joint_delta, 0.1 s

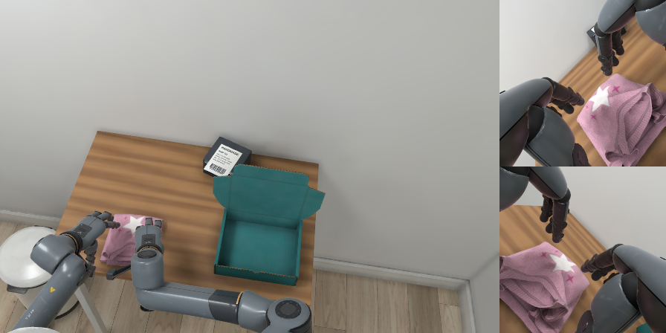R joints 66 36 -90 110 16 -63 88, 535 86 86, 18 6 -98, 91 37 19, 96, tips 17 -12 122, 29 106 124, 6 107 125, -18 107 121. L joints -5 17 -15 127 5 -71 15, 518 208 86, 18 -1 -98, -97 13 -18, 96, tips 17 13 122, 29 -106 123, 6 -107 125, -18 -107 121. Torso joints 636. Base. Camera -11 -246 1323, 58 9 -81, 25 -97 8

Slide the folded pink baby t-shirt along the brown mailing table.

R507498509493538507485500t500500500i500500500m500500500r500500500 L524501510489525467501500t500500500i500500500m500500500r500500500 B500500500
